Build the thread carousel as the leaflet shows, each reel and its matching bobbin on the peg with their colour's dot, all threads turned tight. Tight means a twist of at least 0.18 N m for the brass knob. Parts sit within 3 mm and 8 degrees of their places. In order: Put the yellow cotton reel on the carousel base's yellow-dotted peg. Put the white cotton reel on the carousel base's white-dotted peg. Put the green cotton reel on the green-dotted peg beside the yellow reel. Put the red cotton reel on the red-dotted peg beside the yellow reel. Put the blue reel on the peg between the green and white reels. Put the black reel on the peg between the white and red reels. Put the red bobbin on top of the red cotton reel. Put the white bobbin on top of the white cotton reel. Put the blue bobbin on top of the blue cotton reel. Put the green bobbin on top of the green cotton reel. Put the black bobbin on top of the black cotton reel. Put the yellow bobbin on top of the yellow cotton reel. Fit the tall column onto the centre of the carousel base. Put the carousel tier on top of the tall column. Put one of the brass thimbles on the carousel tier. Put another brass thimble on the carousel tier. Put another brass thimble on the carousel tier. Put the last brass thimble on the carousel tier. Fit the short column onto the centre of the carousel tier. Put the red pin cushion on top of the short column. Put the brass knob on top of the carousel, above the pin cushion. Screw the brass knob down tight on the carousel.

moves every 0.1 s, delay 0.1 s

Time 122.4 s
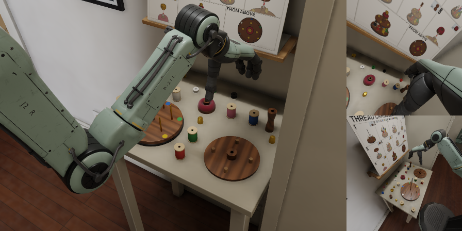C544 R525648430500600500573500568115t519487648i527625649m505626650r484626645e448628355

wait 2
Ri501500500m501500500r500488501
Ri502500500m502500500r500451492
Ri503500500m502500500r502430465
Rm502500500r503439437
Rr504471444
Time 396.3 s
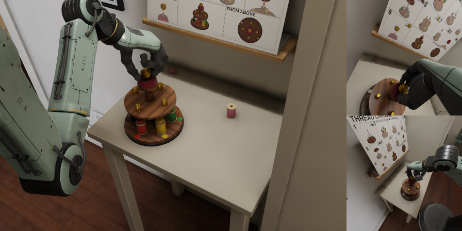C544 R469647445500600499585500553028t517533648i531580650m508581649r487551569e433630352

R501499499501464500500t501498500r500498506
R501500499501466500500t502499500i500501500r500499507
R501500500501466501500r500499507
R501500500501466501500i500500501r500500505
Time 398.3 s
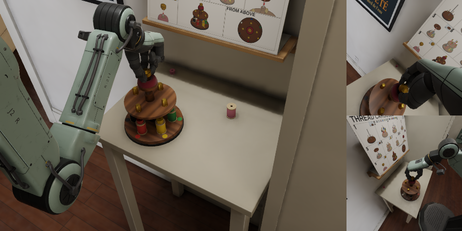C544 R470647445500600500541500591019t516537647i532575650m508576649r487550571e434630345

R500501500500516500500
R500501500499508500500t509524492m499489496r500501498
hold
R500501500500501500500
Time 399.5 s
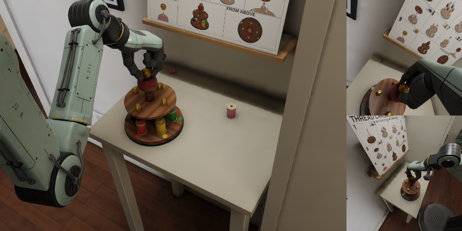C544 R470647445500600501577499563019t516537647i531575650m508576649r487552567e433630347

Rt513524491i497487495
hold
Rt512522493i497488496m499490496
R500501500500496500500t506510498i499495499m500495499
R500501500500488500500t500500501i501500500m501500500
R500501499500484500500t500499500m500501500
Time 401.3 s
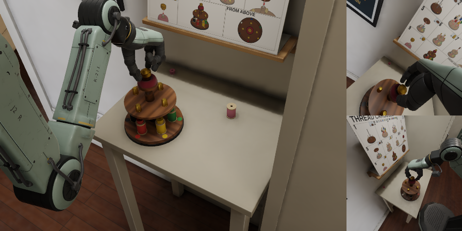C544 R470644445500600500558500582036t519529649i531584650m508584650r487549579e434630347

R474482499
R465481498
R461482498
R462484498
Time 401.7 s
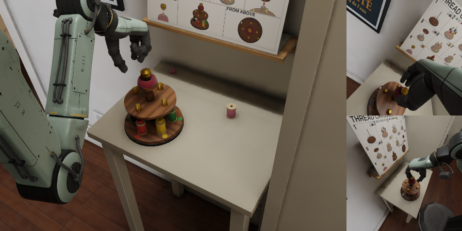C544 R459636445501600501558499581036t519529649i531584650m508584650r487549580e433630349

R469487498
R477489499
R481490499
R482491499
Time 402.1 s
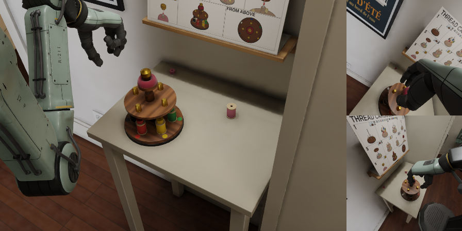C544 R445629444501600501558499581036t519529649i531584650m508584650r487549580e432629352

R487494499
hold
hold
hold
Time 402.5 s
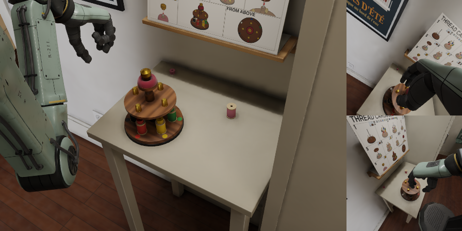C544 R439627444501600500558499581036t519529649i531584650m508584650r487549580e431629355

hold
hold
hold
hold
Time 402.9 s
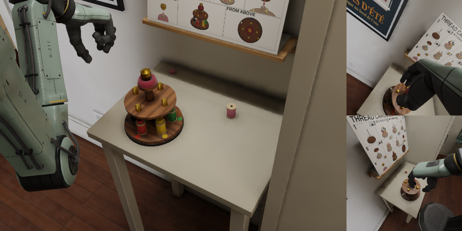C544 R440627444500600500558500581036t519529649i531584650m508584650r487549580e431629355

hold
hold
hold
hold
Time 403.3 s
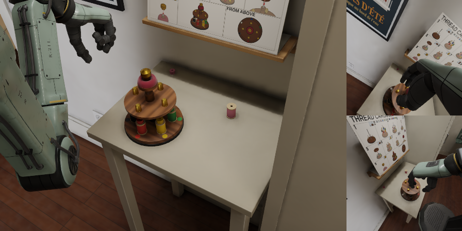C544 R440627444500600500558500581036t519529649i531584650m508584650r487549580e431629355

hold
hold
hold
hold
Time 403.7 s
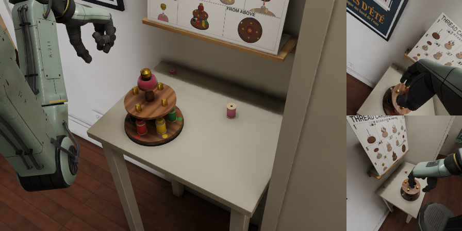C544 R440627444500600500558500581036t519529649i531584650m508584650r487549580e431629355

done
